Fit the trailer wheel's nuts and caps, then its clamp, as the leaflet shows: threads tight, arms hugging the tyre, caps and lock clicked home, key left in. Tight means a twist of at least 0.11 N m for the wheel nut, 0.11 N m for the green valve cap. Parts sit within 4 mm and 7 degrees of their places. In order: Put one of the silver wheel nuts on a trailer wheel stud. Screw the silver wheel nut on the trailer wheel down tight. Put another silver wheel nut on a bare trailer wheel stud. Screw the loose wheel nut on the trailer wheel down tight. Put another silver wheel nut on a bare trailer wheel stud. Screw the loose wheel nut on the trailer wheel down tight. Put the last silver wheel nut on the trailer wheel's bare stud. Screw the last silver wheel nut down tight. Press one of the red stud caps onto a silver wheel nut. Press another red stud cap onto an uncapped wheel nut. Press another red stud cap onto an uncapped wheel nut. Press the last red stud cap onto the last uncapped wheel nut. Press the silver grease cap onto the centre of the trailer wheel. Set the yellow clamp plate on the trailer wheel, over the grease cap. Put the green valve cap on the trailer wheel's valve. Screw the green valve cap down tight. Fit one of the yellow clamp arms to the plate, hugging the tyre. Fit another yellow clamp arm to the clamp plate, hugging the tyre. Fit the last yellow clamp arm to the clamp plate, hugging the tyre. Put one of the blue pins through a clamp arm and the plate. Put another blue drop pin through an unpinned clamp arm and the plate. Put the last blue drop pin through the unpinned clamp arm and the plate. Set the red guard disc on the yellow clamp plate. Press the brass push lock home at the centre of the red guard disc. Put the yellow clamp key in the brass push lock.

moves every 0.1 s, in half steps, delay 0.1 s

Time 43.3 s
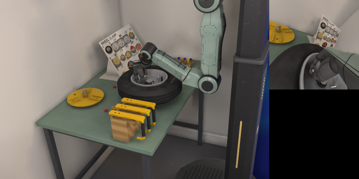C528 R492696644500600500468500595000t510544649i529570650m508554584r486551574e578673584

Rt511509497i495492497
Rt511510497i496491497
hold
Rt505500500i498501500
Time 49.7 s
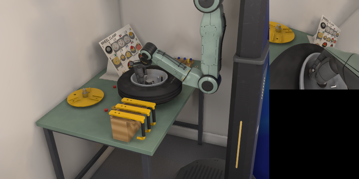C528 R492697644500600500468500595004t520540649i521574650m508554584r486551574e578673584

R500500500t500496500
Rt494498500i505502500
Rt487502500i511498500
Rt485507500i513494500
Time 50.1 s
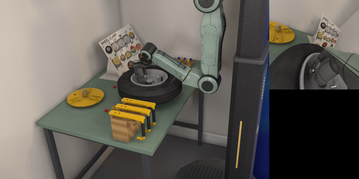C528 R492696644500600500468500595010t517536649i524578650m508554584r486551574e578673584

Rt489509500i509492500
Rt498509499i502492499
Rt506510499i497490498
Rt510511498i495489497
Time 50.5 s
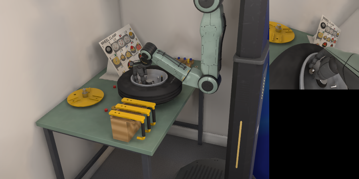C528 R492697644500600500468500595000t506547648i534568650m508554584r486551574e578673584

Rt510506500i496493498
Ri496494498
Rt510505499i495494497
Rt511506498i495493497
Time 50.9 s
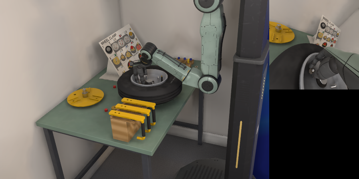C528 R492696644500600500468500595000t508546649i531569650m508554584r486551574e578673584

Rt512507497i495493496
Rt512508497i495492497
Rt512509497i495491497
Ri496490497
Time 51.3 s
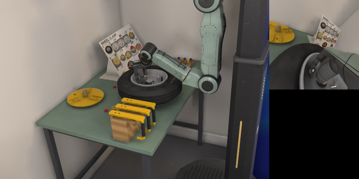C528 R492697644500600500468500595002t514541649i525572650m508554584r486551574e578673584

Rt509512496
Rt504500500i499501500
Rt502497500i499504500
Rt501496500i500505500
